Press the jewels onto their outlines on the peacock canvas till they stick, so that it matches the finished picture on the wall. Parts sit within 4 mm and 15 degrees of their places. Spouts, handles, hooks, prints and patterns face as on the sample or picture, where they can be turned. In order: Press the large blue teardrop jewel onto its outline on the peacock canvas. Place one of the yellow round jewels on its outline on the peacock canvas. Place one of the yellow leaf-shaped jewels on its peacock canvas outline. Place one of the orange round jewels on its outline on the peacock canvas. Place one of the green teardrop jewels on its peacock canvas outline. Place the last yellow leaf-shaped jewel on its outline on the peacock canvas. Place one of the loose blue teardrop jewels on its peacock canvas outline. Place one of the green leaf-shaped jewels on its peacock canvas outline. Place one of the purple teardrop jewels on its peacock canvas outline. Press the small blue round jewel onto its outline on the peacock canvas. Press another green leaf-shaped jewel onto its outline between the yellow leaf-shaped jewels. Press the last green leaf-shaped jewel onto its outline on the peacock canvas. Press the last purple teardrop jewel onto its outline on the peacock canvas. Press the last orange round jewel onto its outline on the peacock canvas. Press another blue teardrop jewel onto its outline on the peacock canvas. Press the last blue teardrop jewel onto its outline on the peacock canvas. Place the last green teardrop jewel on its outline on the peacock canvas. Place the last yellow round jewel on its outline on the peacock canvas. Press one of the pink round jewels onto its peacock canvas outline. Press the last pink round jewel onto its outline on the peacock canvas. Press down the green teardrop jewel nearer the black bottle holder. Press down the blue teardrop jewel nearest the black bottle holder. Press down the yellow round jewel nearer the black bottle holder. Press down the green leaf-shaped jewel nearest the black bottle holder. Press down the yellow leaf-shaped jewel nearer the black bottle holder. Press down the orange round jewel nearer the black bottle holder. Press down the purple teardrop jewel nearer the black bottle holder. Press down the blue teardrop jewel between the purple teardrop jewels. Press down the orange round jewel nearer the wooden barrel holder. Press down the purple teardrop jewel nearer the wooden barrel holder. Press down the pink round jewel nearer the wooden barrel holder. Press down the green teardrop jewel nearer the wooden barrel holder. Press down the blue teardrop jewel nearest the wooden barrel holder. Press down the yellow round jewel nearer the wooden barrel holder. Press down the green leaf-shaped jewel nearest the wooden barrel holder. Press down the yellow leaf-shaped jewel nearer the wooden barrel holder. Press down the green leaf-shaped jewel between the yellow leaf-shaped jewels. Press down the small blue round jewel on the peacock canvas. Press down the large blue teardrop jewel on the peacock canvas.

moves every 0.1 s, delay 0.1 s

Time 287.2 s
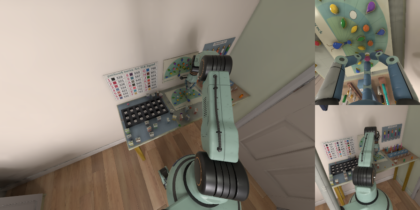C554 R570671421500600499536502593015t500485646i513507646m486508646e558569345

R506513499501501500500
R501506499
R500503500501500500500
hold
hold
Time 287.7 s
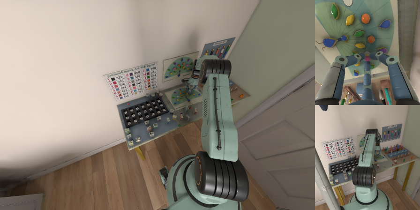C554 R572676421500600500537500593015t500485646i513507646m486508646e559571346

hold
R500501500
R500504500
R500508500
R500511500
R500510500
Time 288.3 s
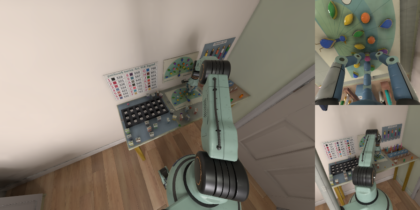C554 R572679421500600500537500593015t500485646i513507646m486508646e559573347

R500506500
R500503500
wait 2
R500501500t500501500i499499500m501500500
R500500500t500501500i500500501m501500500
Rt500498500i502501500m498501500
R500499500
R500495500
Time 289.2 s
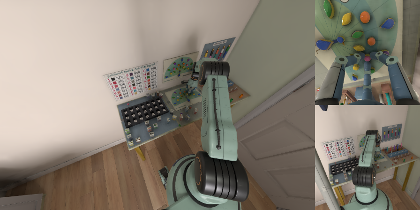C554 R572680421500600500537500593017t500483646i515508646m485508646e559574347

R500491500t500499500i501501500
R500492499t500499500i501501500m500501500
R500495500t500499500
Rm499501500
Rt500499501
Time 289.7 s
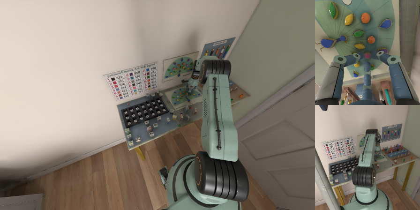C554 R572677421500600500537500593021t500482646i516509646m484509646e559571346

Rm499500501
hold
R500499500t500505500i496498501m504498501
R499494499t500506500m505498500
R496487498500499500500t500506499i496498500m505497499
R485480496501497500500t500505500i495497500m506497500
R473476493501495500500t500504498i494497497m505497497
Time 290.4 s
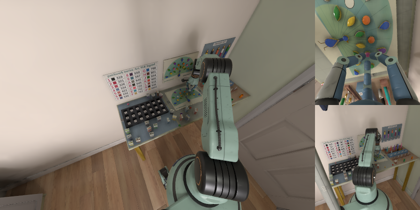C554 R569672420500600501535499594010t500488646i512506647m488507647e557566344

R459479489501492500500t500511494i485492491m515492491
R449486486502490500500t500503498i495497497m505497497
R445492485503489500500t500508496i490494494m511494494
R444497485502489500500t500502500i496498499m504498499
R444499485502489500500t500500501i499500500m501500500
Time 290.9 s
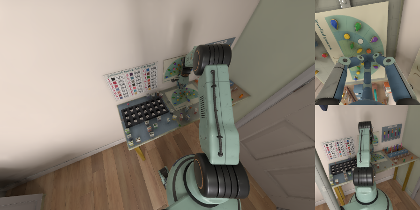C554 R539665412500600505515495599000t500492645i507503645m494504645e543552338

R444500485502489500500
R445500485502489499500t500499500i500501500m500500501
R444500485503489499500t500501499i498499499m502499499
R443500485503489500500t500501500i499500500m501500500
R443500485502489500500t500506497i493496496m506496496
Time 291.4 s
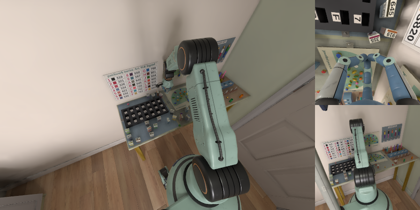C554 R511665404499599510495490599001t500491646i507504645m493504645e527547332

R445500485502490499500t500510495i488494493m511494493
R444500485502489499500t500499501i502501501m498501501
R443500485502489499500
R443500485503489499500
R444500485503489499500
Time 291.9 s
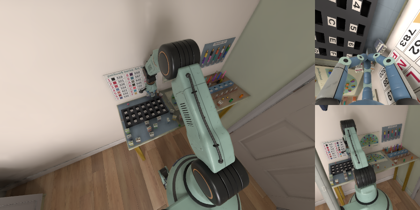C554 R480665396499599515475486596003t500491646i508505646m492505646e512547326

R443500485503489499500
R443500485502489499500
R444501485502489499500
R448502486503490499500
R453504487503491499500
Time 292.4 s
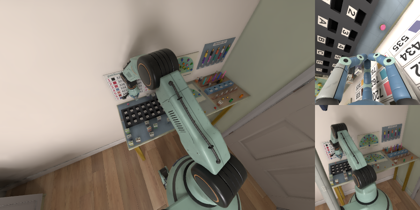C554 R446665386499598520454482587003t500491646i509505646m492505646e497553321

R461508490502492499500
R472512493501494499500
R484511496
R494508498
R499505500500499501500
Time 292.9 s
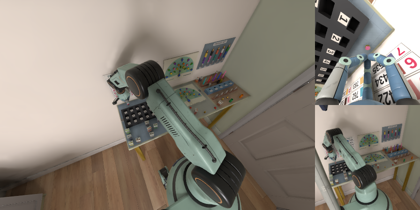C554 R436670383499598521448481583003t500491646i509505646m492505646e489560319

hold
R500501500
hold
R500500500
hold
Rt500498500i501501500m499501500
R500501501499499502500
R501503502497498504500
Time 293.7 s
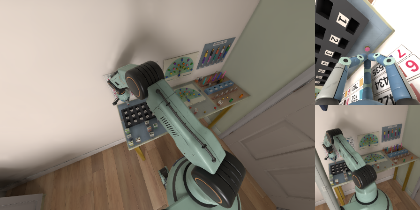C554 R435671383497598521447481582004t500490646i509505646m491505646e490560320

R502507503494496507500
R501510504493495509500
R500513504495497507500
R500515502497498504500
R500514501
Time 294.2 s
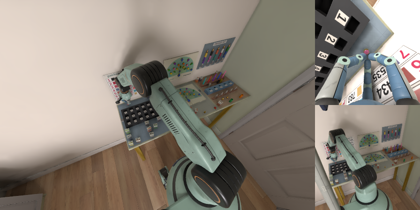C554 R436676384485598511444482581006t500489646i509506646m491506646e492564324

R500512501
R500510500
R500508500
R500505500
Ri500500501m500500501
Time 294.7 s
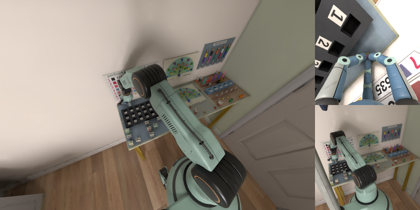C554 R435681385484598511444482581006t500489646i510506646m490506646e492567325

hold
Ri500500501
R500503499t500499501m499500501
R498503495
R497502491
R496502491m499500500
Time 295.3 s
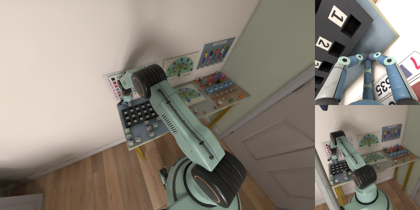C554 R435681383484598511444482581008t500488647i510506647m490506647e491566325

R497502492
R498502495
Rt500501499i499499499
R500502499
Rm500499500
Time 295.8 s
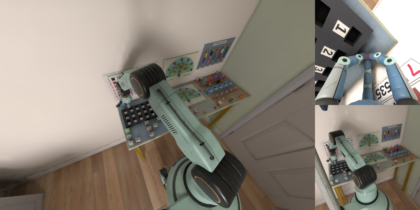C554 R434681381484598511444482581008t500488647i510506647m489506647e491565324

hold
Rt500499500i500499500m499500500
R500498499t500493500i506502500m494503500
R500492499t500491500i507503499m493504500
R499489500498500498500t500492500m495503500
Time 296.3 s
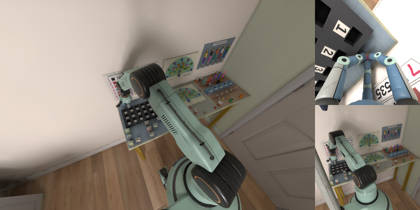C554 R434680381484598511444482581017t500483646i514507646m485508647e491564323

R499490500496500494500t500497500i502502500m499501500
R498493501495501492500t500501500
R498497502495501492500i499500501
R498499502496500493500t500502500
R499501501497500495500
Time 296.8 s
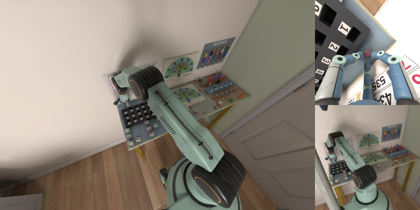C554 R434676381497600503443496582021t500481646i516509647m484509647e488571324

hold
R500500500500500499500
hold
hold
R499503500500496500500t500498500i501501500m499501500
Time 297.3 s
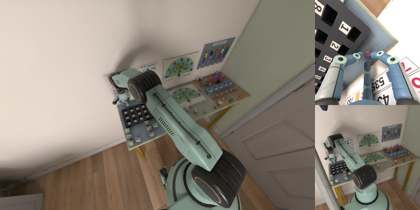C554 R434677381499600502443498582020t500482646i516509647m484509647e488572324

R499505500500491499500
R499509500500490499500
R499512500500492500500
R500511499500495500500
R500508500
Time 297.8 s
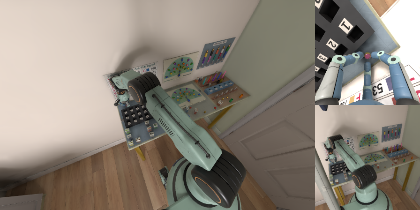C554 R433681381500600502432498574023t500480646i517510647m483509647e487576325

R500505500
R500503500
Rt500499501
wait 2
Rt500504501i496497500m504498500
R500500500
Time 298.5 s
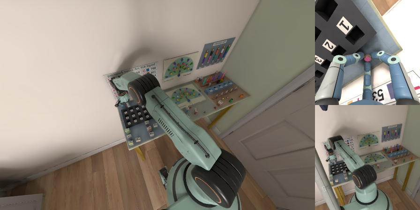C554 R433682381500600502432498573021t500482647i516510647m484509647e486576325

R500501500t500504500i495497500m504498500
Rt500503498i496498498m504498498
Rt500503498
hold
Rm503499499
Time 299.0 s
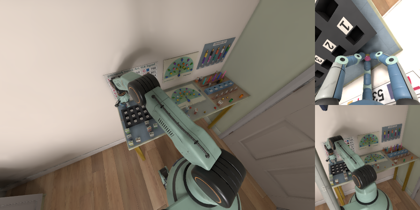C554 R433682381500600502432498573014t500485646i513508646m486507646e486577325

R500502500
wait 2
R500501500
R500500500
R500499500
R500497500
R500496500
R500497500
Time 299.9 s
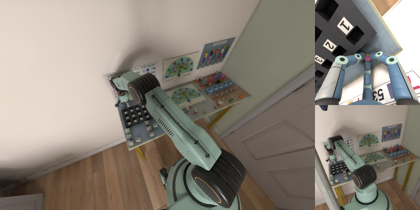C554 R433681381500600502432498573014t500485646i513508646m486507646e487576325

R500498500
hold
hold
hold
R501497499501499500500
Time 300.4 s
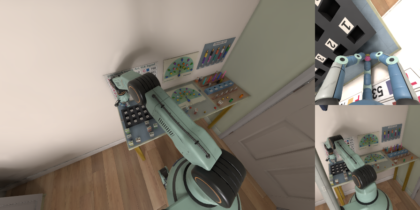C554 R433681381500600502431498573014t500485646i513508646m486507646e487575324

R504493498
R513484499501501501500
R524477502501502501500
R538478506500500500500
R549484510499498500500
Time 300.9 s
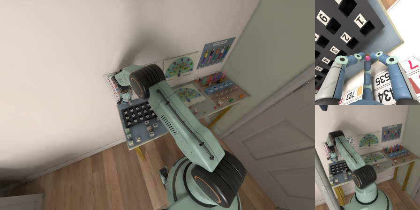C554 R444672382499600504432496573014t500485646i513508646m486507646e493562324

R555489513499492499500
R557493512499487498500
R557496510499489498500
R558496509500492499500
R559498510501494500500t500501500m504498498
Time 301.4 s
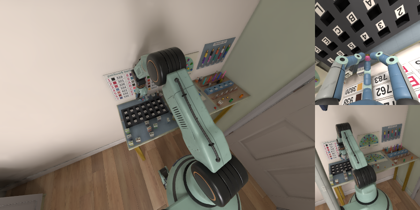C554 R478668389499600503419498559014t500485646i513508646m486507646e509550327

R559499510501494501500
R557500512501491501500
R556500515500488500500
R555501518499489498500
R556502520499490497500
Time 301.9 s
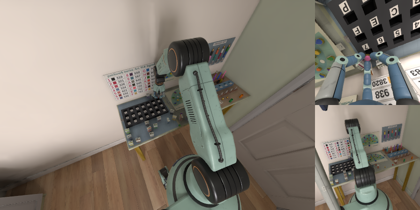C554 R507668397498600503411497545014t500485647i513507646m487507646e525547331

R557502520499492498500
R558501518498495499500
R555503516498496499500
R549506514498496499500
R538512509499496499500
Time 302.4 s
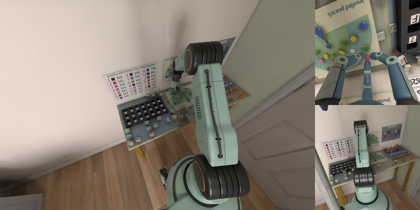C554 R539670407499600499406500535014t500485647i513507646m487507646e540553338

R526516506501496499500
R514515503501497499500
R505511501
R502506500501499500500
R501502500
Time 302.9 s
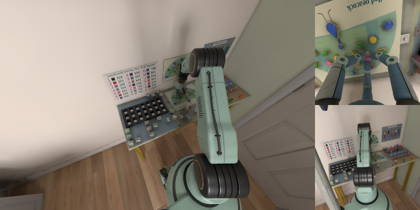C554 R545676408500600500405500530014t500485647i513507646m487507646e544557341

hold
hold
R499501500
R500503500
R500507500
R500509501
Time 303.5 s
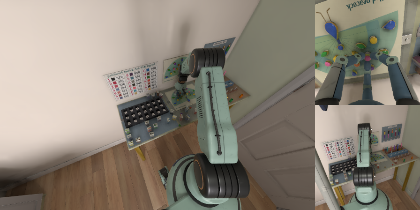C554 R545678408500600500405500530014t500485647i513507646m487507646e544558341

R500509501
R500506500
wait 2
R500501500i499499500m501499500
R500500500t500499500i500499500m500499500
Rt500498500i502501500m498501500
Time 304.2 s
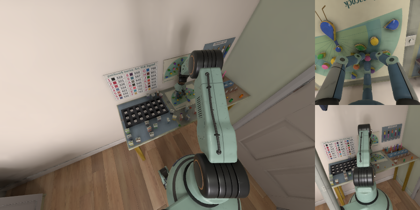C554 R545680408500600500405500530017t500483647i515508647m486508646e544560342

R500499500t500497500i502502500m498502500
R500494500
R500490500i501501500m499501500
R500492499t500499500
R500497499
R500499500
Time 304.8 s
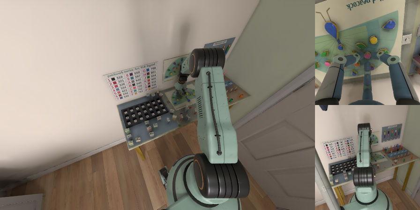C554 R545677408500600500405500530021t500481647i516509647m484509646e544557341

Rm499501500
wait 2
R500500501t500505500i496498500m504498500
Rm504498500
R500499501t500505500i496498500m504498500
Rt500505500i496497500m504497500
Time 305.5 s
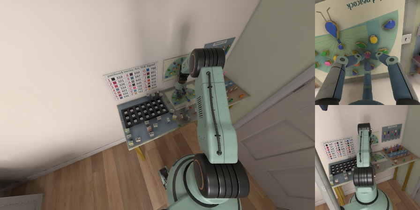C554 R545677408500600500405500530013t500486647i513507647m487508646e544558341

R500500500t500505500i496497500m504497500
Rt500505500i496497500m504497500
Rt500505500i495497500m504498500
Rt500505500i495498500m504498500
R500502500t500504500i495498500m505498500
